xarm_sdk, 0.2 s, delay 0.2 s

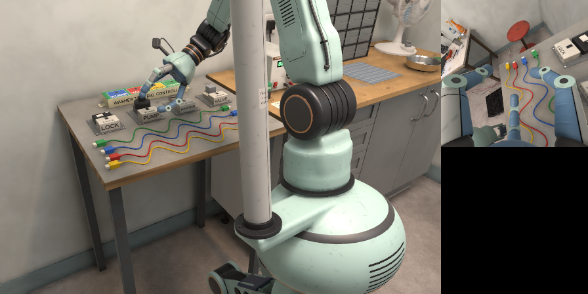R 337 216 939, -10 84 -54, 49 -43 -76, 68, tips 0 -49 147, 33 19 147, -33 19 147. Base. Camera -489 557 1317, 70 -49 -52, -56 -83 3
arm.set_servo_cartesian([337.1, 215.8, 938.5, -125.5, -21.5, 21.5])
arm.set_gripper_position(404)
arm.move_thumb(0.0, -48.9, 146.8)
arm.move_index(33.2, 18.9, 147.0)
arm.move_middle(-33.2, 18.9, 147.0)
base.move(0.0, 0.0, 0.0)

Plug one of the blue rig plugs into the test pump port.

arm.set_servo_cartesian([349.4, 236.2, 919.4, -125.3, -11.0, 12.5])
arm.set_gripper_position(220)
arm.move_thumb(0.0, -29.8, 146.9)
arm.move_index(21.7, 12.4, 147.0)
arm.move_middle(-21.7, 12.4, 147.0)
